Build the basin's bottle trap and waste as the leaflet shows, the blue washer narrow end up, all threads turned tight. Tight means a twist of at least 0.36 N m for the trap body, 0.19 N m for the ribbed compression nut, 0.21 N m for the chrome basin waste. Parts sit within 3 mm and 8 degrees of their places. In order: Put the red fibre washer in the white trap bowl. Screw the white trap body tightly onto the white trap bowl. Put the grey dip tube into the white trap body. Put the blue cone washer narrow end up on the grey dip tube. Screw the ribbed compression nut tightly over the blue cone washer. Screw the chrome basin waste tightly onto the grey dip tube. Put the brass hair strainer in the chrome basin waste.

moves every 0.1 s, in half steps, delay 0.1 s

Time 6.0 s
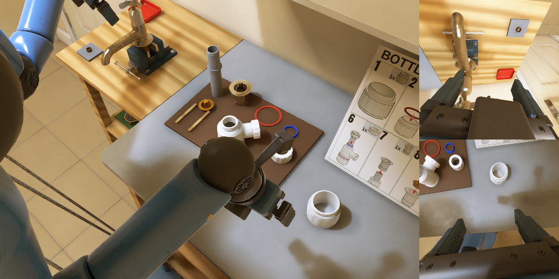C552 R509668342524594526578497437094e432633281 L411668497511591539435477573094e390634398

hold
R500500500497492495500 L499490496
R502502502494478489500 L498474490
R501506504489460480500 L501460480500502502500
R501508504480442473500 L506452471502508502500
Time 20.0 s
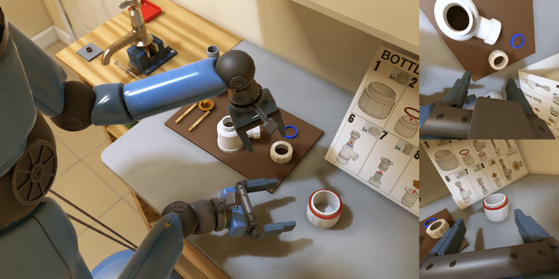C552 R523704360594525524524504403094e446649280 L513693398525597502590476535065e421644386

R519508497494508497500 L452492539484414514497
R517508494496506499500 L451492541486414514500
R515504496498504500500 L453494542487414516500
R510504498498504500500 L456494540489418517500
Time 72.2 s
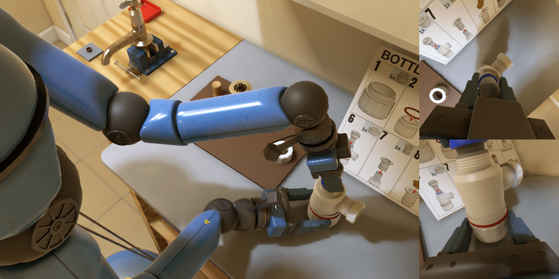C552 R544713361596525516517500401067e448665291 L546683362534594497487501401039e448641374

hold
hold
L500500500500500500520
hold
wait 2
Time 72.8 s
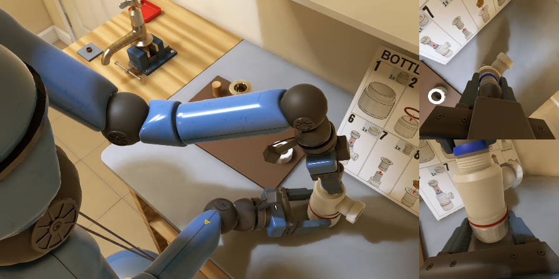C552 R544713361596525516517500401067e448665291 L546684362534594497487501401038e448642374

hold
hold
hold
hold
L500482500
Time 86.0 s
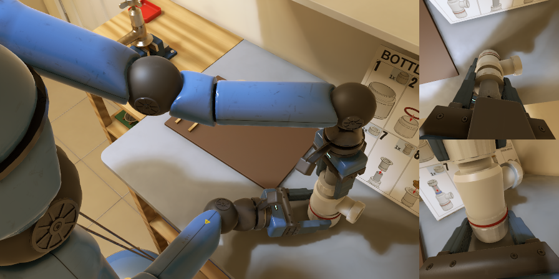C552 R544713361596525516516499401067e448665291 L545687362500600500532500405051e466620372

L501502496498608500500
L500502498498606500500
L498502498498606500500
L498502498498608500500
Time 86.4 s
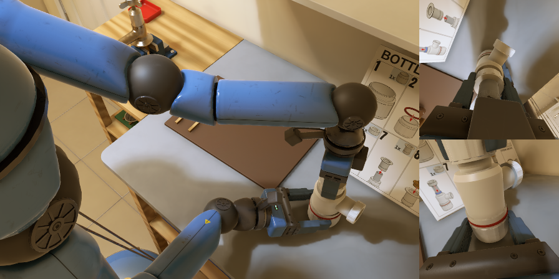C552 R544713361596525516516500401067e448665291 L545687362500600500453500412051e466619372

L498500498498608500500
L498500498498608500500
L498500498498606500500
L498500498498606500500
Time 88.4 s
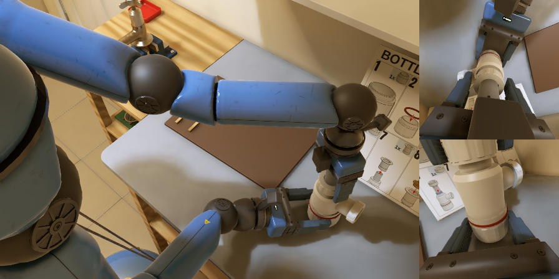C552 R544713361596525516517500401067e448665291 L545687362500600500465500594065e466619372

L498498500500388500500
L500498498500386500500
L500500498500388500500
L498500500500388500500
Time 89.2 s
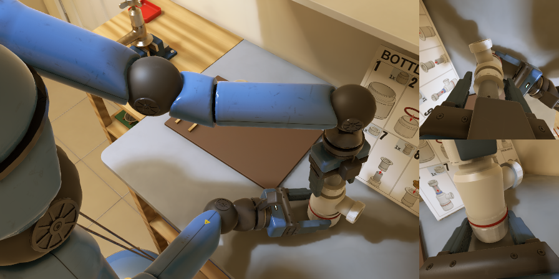C552 R544713361596525516517500401067e448665291 L545687361500600501412500453065e466620372

L500498500500388500500
L498500500500386500500
L498500500498386500500
L500498500498386500500
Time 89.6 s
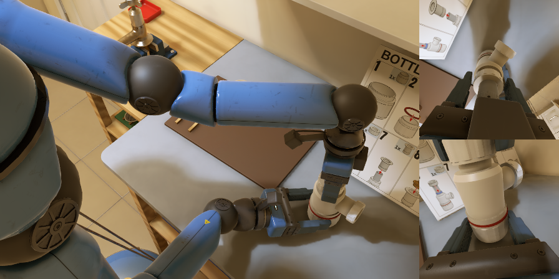C552 R544713361596525516517500401067e448665291 L545687361500600501478501402065e466619372

L500498502500386500500
L500500500500386500500
L498500500500388500500
L498498500500392500500
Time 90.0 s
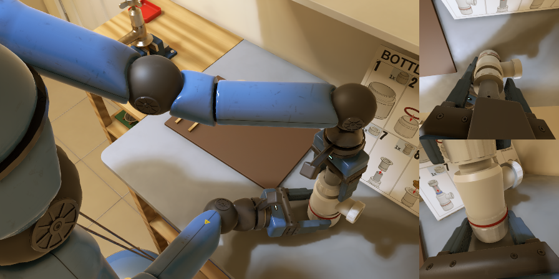C552 R544713361596525516517500401067e448665291 L545687362500600500560500420065e466619372

L498498500500410500500
L500500500500436500478
L500500500500466500500
hold
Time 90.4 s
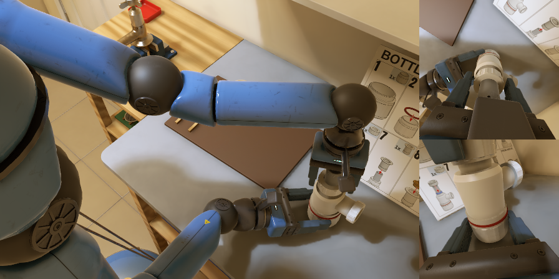C552 R544713361596525516517500401067e448665291 L545687361500600500597500475065e466619372

hold
hold
hold
hold
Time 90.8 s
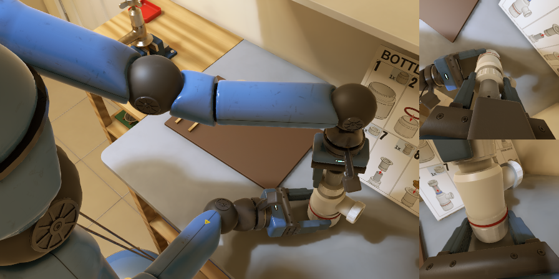C552 R544713361596525516517500401067e448665291 L545687362500600500598500480050e466619372

hold
L500498500500500500492
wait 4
L498498498
hold
hold
hold
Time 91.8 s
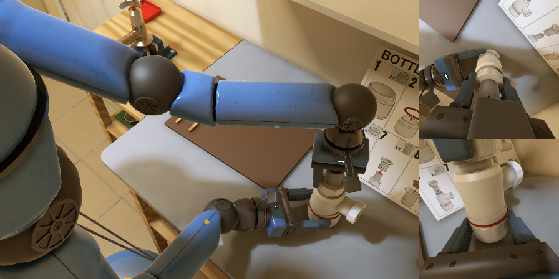C552 R544713361596524516516500401067e448665291 L545687361500600500598500480050e466619372

L500498500500528500500
L500498500500560500500
L500498500500586500500
L498498500500604500500
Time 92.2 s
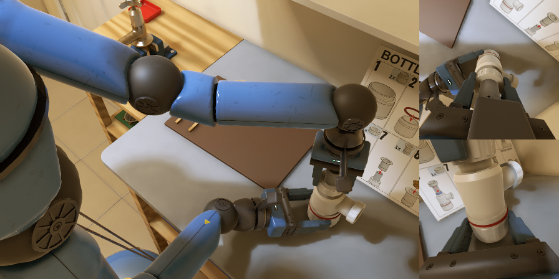C552 R544713361596524516516500401067e448665291 L545687361500600501591500459050e466619372

L498498500500612500500
L500500500500614500500
L500500500500614500500
L500498500498614498500
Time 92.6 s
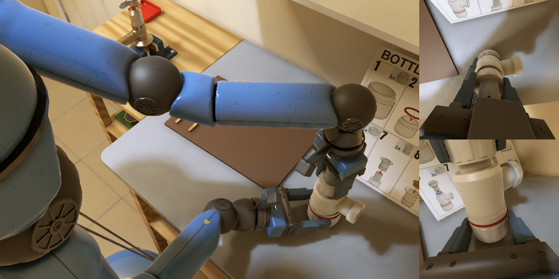C552 R544713361596524516516500401067e448665291 L545687361500600501532501405050e466619372

L500498500498614498500
L500500500500612498500
L500498498500612498500
L500498498500614500500
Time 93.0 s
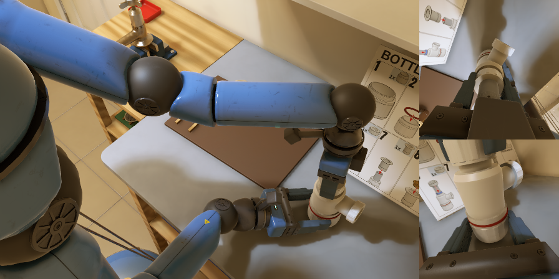C552 R544713361596524516516499401067e448665291 L545687362500600500448500414050e466620372

L500500498500614500500
L500500500498614500500
L500498500498614500500
L500498500498614500500
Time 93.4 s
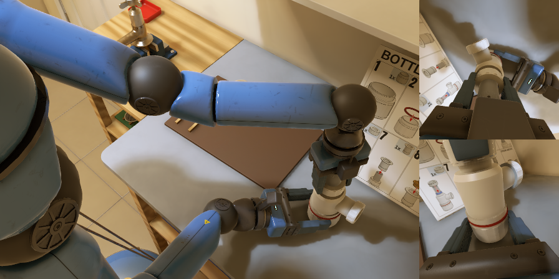C552 R544713361596524516516500401067e448665291 L545687362500600500401500484050e466619372

L500498498498614500500
L500498498498612500500
L500498498498614498500
L500498498498610498500
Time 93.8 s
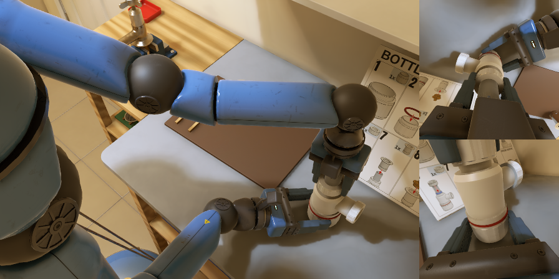C552 R544713361596525516516500401067e448665291 L545687362500600500424500565050e466619372

L500498498498590500500
L500498498498564500515
L500498498498534500500
hold
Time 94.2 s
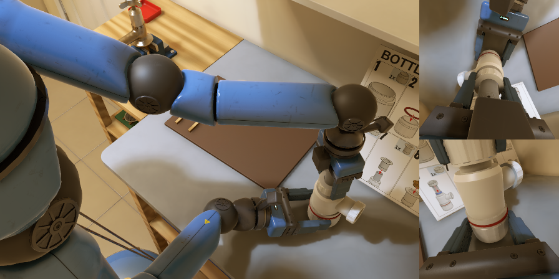C552 R544713361596524516516500401067e448665291 L545687362500600500481500598050e466619372

hold
L498500502500500500500
hold
hold
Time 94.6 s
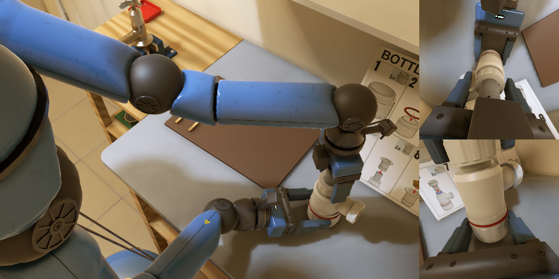C552 R544713361596525516517500401067e448665291 L545687361500600500486500599065e466619372

hold
L500500500500470500500
L500500500500438500500
L500498500500414500500
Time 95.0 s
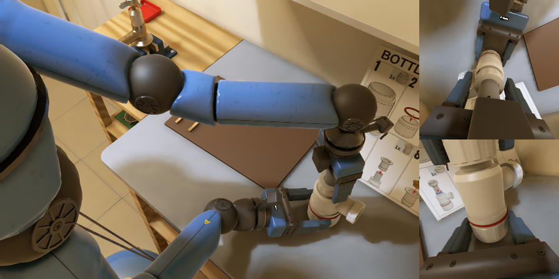C552 R544713361596525516517500401067e448665291 L545687361500600500471500596065e466619372

L500498500500398500500
L498500500500390500500
L498500500500386500500
L500500500500386500500
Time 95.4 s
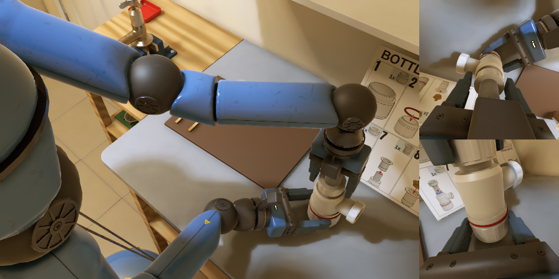C552 R544713361596525516517500401067e448665291 L545687361500600500412500547065e466619372

L500500500500388500500
L498498500500386500500
L498498500500386500500
L500500500500388500500
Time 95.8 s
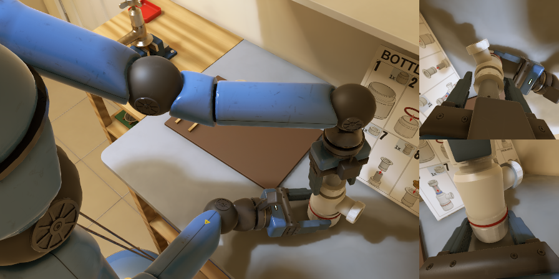C552 R544713361596525516517500401067e448665291 L545687361500600500407500463065e466620372

L500500500500388502500
L498498500500386502500
L498498500500386500500
L500500500500386500500
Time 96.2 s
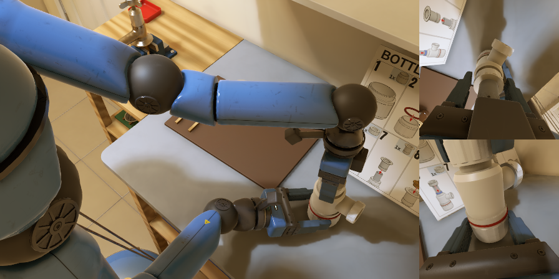C552 R544713361596525516517500401067e448665291 L545687361500600500468500405065e466619372

L500500500500388500500
L500498500500388500500
L498500500500386500500
L498500500500386500500
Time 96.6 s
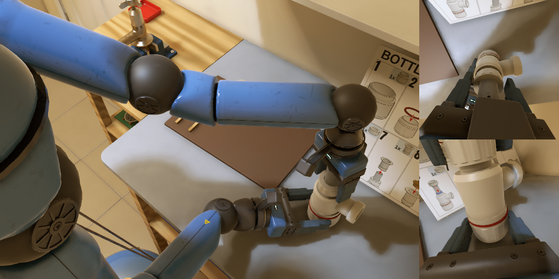C552 R544713361596525516517500401067e448665291 L545687361500600500551500414065e466619372

L500500500500390500500
L500498500498412500500
L500498500498436500478
L498500500500466500500
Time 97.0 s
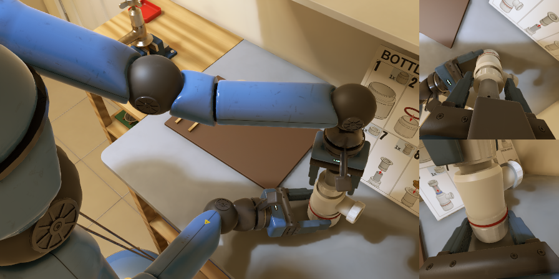C552 R544713361596525516517500401067e448665291 L545687361500600499596500470065e466619372

hold
hold
L500498500500500500500
hold
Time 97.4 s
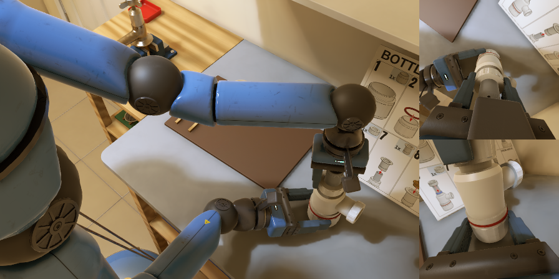C552 R544713361596525516516500401067e448665291 L545687361500600500598500480051e466620372

hold
hold
L500500500500528500500
L500500500500560500500
L500500500500586500500
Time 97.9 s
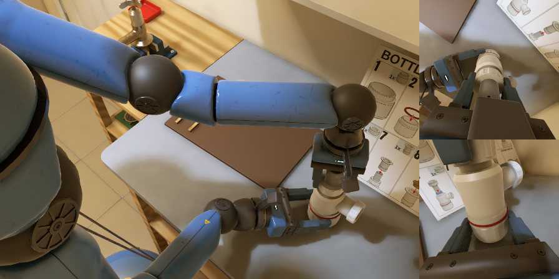C552 R544713361596525516516500401067e448665291 L545687361500600500596500472051e466619372

L500500500500604498500
L500500500500612498500
L500498500500614498500
L500498500500614498500
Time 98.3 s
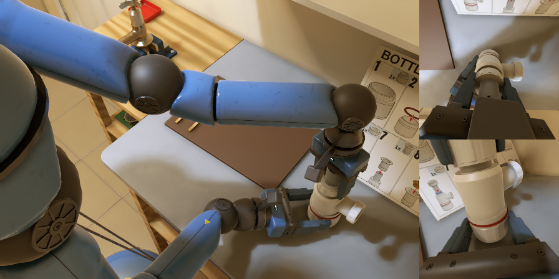C552 R544713361596524516516500401067e448665291 L545687361500600500551500414051e466619372

L500500498500608498500
L500500498500582500500
L500500498500554500500
L500498500500540500500
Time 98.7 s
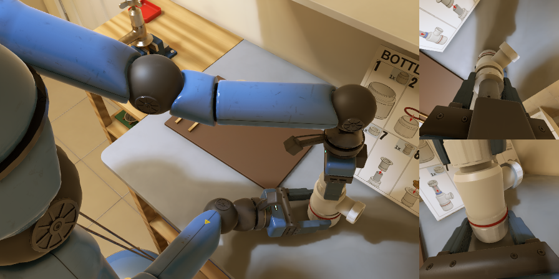C552 R544713361596525516516500401067e448665291 L545687361499600500478500403051e466619372

L500500500500536500500
L500500500500536498500
L500500500500542498500
L500500500500570500500
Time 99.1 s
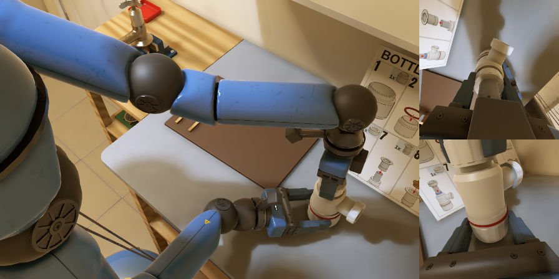C552 R544713361596525516516500401067e448665291 L545687361500600500450500413051e466619372

L500500498500598500500
L500500498500610498500
L500500500500614498500
L500500500500614500500
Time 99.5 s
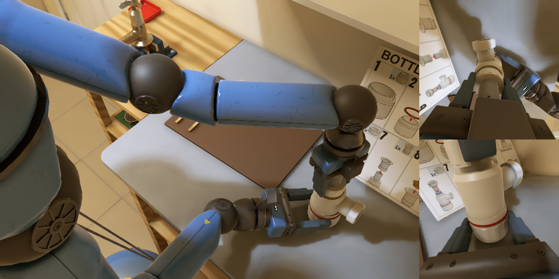C552 R544713361596524516516500401067e448665291 L545687361500600500407500463051e466619372

L500500500500612500500
L500500498498612498500
L500500498498614498500
L500500500498614498500
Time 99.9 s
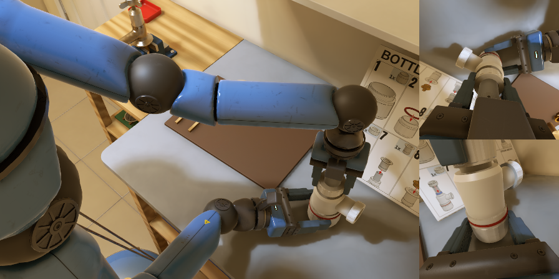C552 R544713361596524516516500401067e448665291 L545688362499600501411499546051e466619372

L500500500498610498500
L500500498498590498500
L500500498498564498514
L500500498498534500500
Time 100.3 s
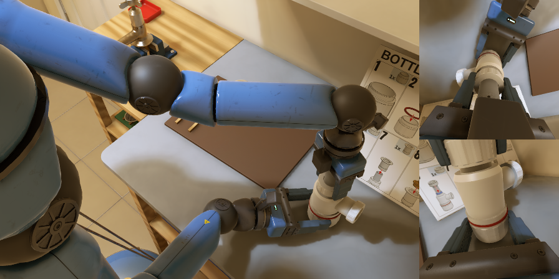C552 R544713361596524516516499401067e448665291 L545688362500600501471499596051e466619372

hold
hold
L500498500500500498500
hold
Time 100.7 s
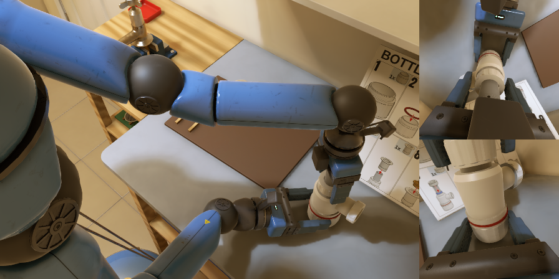C552 R544713362596525516517500401067e448665291 L545688361500600500486500599065e466619372

hold
hold
L500500500498472500500
L500500500498442502500
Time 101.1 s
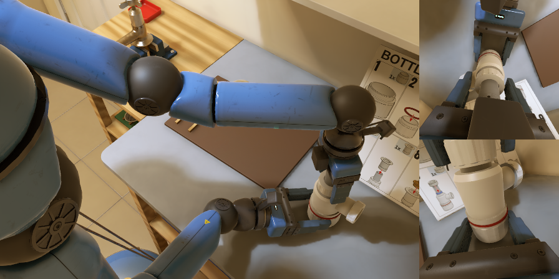C552 R544713361596525516517500401067e448665291 L545687361500600500486500599065e466620372

L498500502500418502500
L498498500500400500500
L500498500500392500500
L500500500500392502500
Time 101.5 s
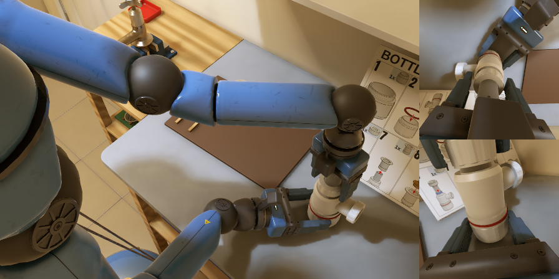C552 R544713361596525516517500401067e448665291 L545688361500600500433500574065e466620372

L500500500500392502500
L500498500500392500500
L498498500502392500500
L498500500502392500500
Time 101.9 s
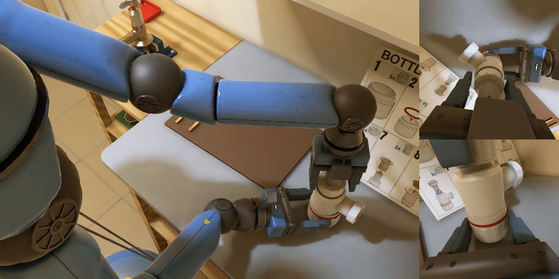C552 R544713361596525516517500401067e448665291 L545688361500600499400500501065e466619372

L498500500500392500500
L500498500500392500500
L500498500500390500500
L500500500500392500500
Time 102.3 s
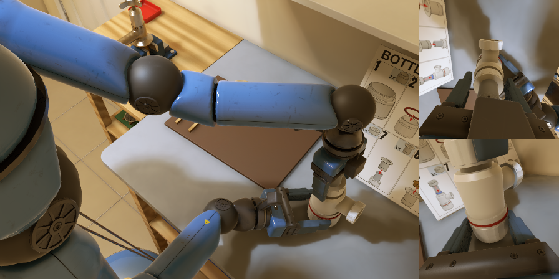C552 R544713361596525516517500401067e448665291 L545688362500600500432500427065e466619372

L498500500500392500500
L498498500500392500500
L498500500498392500500
L500500500498390500500
